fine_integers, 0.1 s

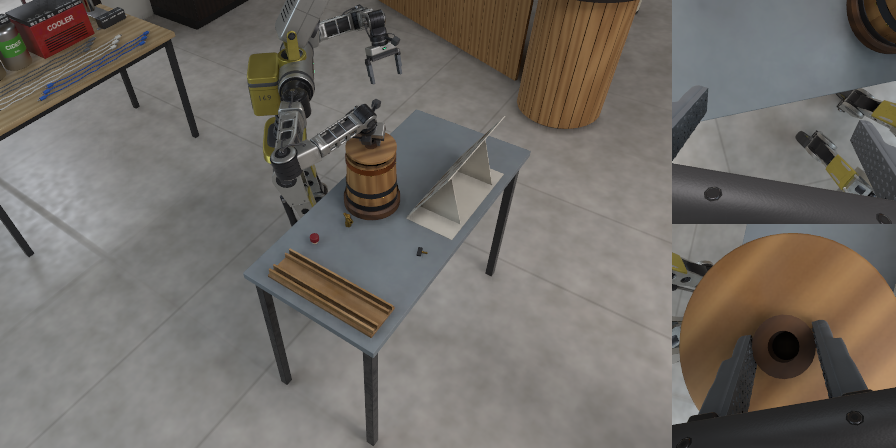R 296 -271 290, 13 48 -86, 97 -26 0, 43. L 383 53 342, 16 -30 -94, -89 -45 -1, 110. Base. Camera 178 -1793 1499, -1 69 -73, 100 -4 -6
29581,-27121,28990,-21940,-16772,-5902,4306,38265,5346,34159,24980,-15402,4363,11000,0,0,0

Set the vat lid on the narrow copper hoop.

29580,-27120,28383,-21925,-16773,-5916,3279,38247,5361,34159,24978,-15398,4364,11000,-11,-2,-1
